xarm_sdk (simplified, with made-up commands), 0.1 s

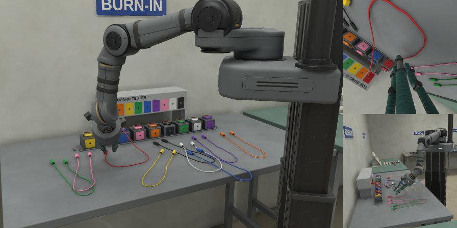R 594 -188 52, 25 -68 -69, -25 64 -73, 28. Base. Camera 113 973 526, 19 -95 -26, -98 -20 0
arm.set_servo_cartesian([593.6, -187.7, 52.2, -133.3, -0.4, -159.3])
arm.set_gripper_position(185)
base.move(0.0, 0.0, 0.0)

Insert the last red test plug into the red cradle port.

arm.set_servo_cartesian([593.9, -187.9, 44.1, -133.8, -0.2, -159.2])
